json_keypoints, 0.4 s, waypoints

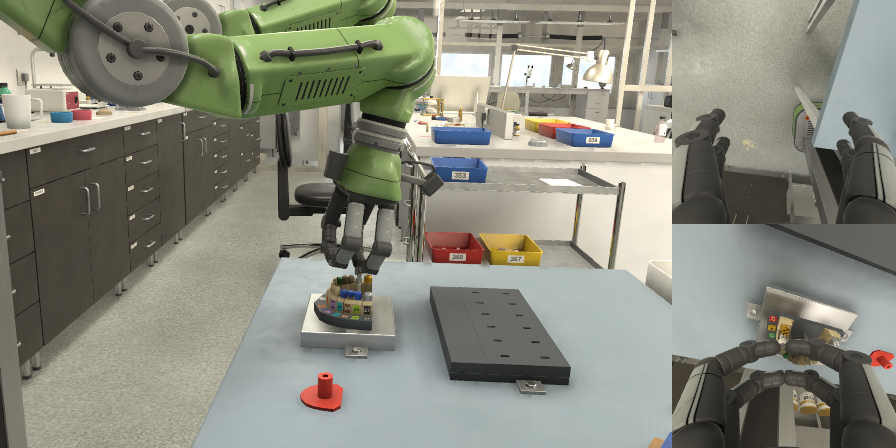R 388 -24 65, -22 -4 -97, 17 -99 0, 4, tips 18 -11 131, 18 9 131, -18 6 130, -18 -6 130. L 453 333 157, 0 0 -100, 0 -100 0, 126, tips 18 74 147, 18 -74 147, -18 -74 147, -18 74 147. Base. Camera 307 -755 298, 9 97 -24, 100 -9 2
{"right": {"points": [415.1, -20.1, 181.4, 386.4, -12.6, 64.6, 390.3, -36.3, 64.5], "thumb": [18.4, -10.7, 131.2], "index": [18.4, 9.3, 131.2], "middle": [-18.4, 6.2, 129.9], "ring": [-18.4, -6.1, 129.7]}, "left": {"points": [453.3, 332.6, 277.0, 453.1, 259.6, 157.0, 453.2, 405.7, 157.0], "thumb": [18.4, 74.0, 146.6], "index": [18.4, -74.1, 146.5], "middle": [-18.4, -74.1, 146.5], "ring": [-18.4, 74.1, 146.5]}, "base": [0.0, 0.0, 0.000]}

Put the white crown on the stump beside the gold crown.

{"right": {"points": [415.1, -20.5, 174.4, 386.4, -15.6, 57.6, 390.1, -35.3, 57.5], "thumb": [18.4, -7.0, 128.8], "index": [18.4, 2.4, 127.8], "middle": [-18.4, 2.4, 128.1], "ring": [-18.4, -3.2, 127.9]}, "left": {"points": [453.7, 332.0, 277.0, 453.6, 259.0, 157.0, 453.7, 405.1, 157.1]}, "base": [0.4, -0.6, 0.000]}
